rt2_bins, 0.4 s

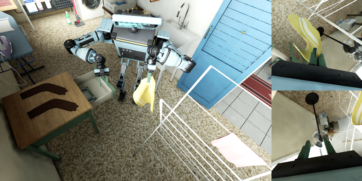R 538 -135 968, 82 38 -43, -42 91 0, 43. L 509 194 1086, 54 6 -84, 82 21 54, 3. Base. Camera 1144 152 1806, -59 -3 -81, -19 98 10

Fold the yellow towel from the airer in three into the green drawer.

0 128 128 128 128 128 128 155 137 97 134 123 141 180 255 128 128 128
